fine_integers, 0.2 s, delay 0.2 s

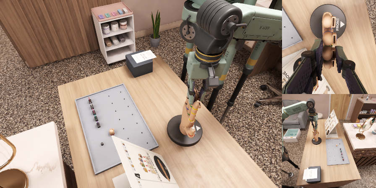R 497 334 229, 0 0 -100, -88 48 0, 20. Base. Camera 815 594 658, -30 -61 -74, -88 47 -3
49672,33420,22868,-16075,26953,5,2021,0,0,0

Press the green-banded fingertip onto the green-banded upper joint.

49682,33426,22920,-16088,26991,16,3041,-9,16,0
